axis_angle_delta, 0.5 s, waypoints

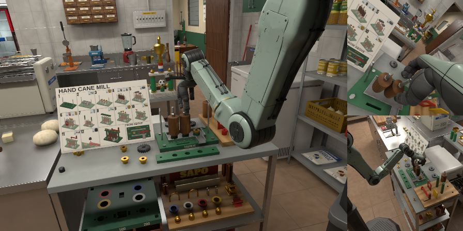R 589 -169 141, -1 -2 -100, 83 -55 0, 58, tips 19 18 149, 31 94 150, 8 95 150, -13 49 80. Camera -122 492 515, 71 -59 -39, -66 -75 -5

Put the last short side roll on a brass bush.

position: 4.0 -16.2 2.5; rotation: 0.25 0.14 0.96 1.5; gripper: 5.8; thumb: 0.0 0.0 0.0; index: 0.0 0.0 0.0; middle: 0.0 0.0 0.0; ring: 0.0 0.0 0.0
